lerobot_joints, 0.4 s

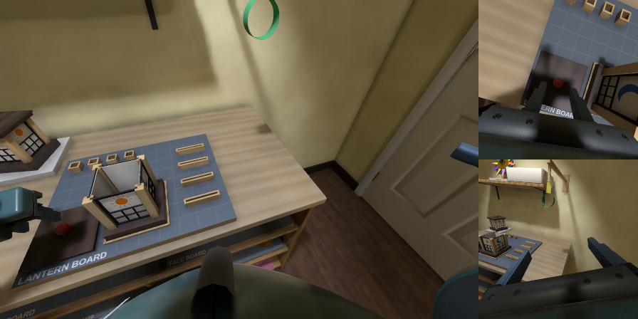R joints -25 35 83 144 -64 69 -35, 278 -347 346, 87 49 -7, 48 -81 33, 110. L joints 126 102 -125 139 -114 83 59, 339 390 116, 37 12 -92, 34 -94 1, 45. Torso joints 325. Base. Camera 111 -8 477, 72 -7 -69, -10 -100 0
{"right_j1.pos": -25.4, "right_j2.pos": 35.1, "right_j3.pos": 83.2, "right_j4.pos": 143.8, "right_j5.pos": -63.8, "right_j6.pos": 68.9, "right_j7.pos": -34.7, "right_grip.pos": 100, "left_j1.pos": 125.6, "left_j2.pos": 102.2, "left_j3.pos": -125.2, "left_j4.pos": 138.7, "left_j5.pos": -113.9, "left_j6.pos": 82.8, "left_j7.pos": 58.7, "left_grip.pos": 41, "t1.pos": 325.3, "forward.pos": 0.0, "left.pos": 0.0, "turn_left.pos": 0.0}

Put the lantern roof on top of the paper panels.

{"right_j1.pos": -25.4, "right_j2.pos": 35.2, "right_j3.pos": 83.2, "right_j4.pos": 143.8, "right_j5.pos": -63.8, "right_j6.pos": 68.9, "right_j7.pos": -34.7, "right_grip.pos": 100, "left_j1.pos": 116.3, "left_j2.pos": 101.8, "left_j3.pos": -122.5, "left_j4.pos": 137.3, "left_j5.pos": -116.1, "left_j6.pos": 75.4, "left_j7.pos": 53.4, "left_grip.pos": 41, "t1.pos": 325.1, "forward.pos": -0.3, "left.pos": 0.2, "turn_left.pos": 0.0}
